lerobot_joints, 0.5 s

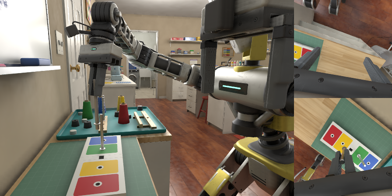R joints 110 18 -82 73 -79 96 15, 516 -44 234, 18 16 -97, 67 -74 0, 9. L joints 138 57 -101 108 125 -110 55, 340 253 269, 0 0 -100, 0 100 0, 110. Torso joints 226. Base. Camera 535 459 304, -30 -94 -18, -95 31 0
{"right_j1.pos": 109.9, "right_j2.pos": 18.4, "right_j3.pos": -81.8, "right_j4.pos": 72.9, "right_j5.pos": -79.2, "right_j6.pos": 95.7, "right_j7.pos": 15.4, "right_grip.pos": 8, "left_j1.pos": 138.4, "left_j2.pos": 56.8, "left_j3.pos": -101.0, "left_j4.pos": 107.7, "left_j5.pos": 124.9, "left_j6.pos": -109.9, "left_j7.pos": 54.6, "left_grip.pos": 100, "t1.pos": 225.7, "forward.pos": 0.0, "left.pos": 0.0, "turn_left.pos": 0.0}

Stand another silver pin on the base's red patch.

{"right_j1.pos": 102.9, "right_j2.pos": 7.1, "right_j3.pos": -86.2, "right_j4.pos": 68.7, "right_j5.pos": -85.1, "right_j6.pos": 86.5, "right_j7.pos": 20.4, "right_grip.pos": 0, "left_j1.pos": 138.4, "left_j2.pos": 56.8, "left_j3.pos": -101.0, "left_j4.pos": 107.7, "left_j5.pos": 124.9, "left_j6.pos": -109.9, "left_j7.pos": 54.6, "left_grip.pos": 100, "t1.pos": 225.7, "forward.pos": 0.0, "left.pos": 0.0, "turn_left.pos": 0.0}
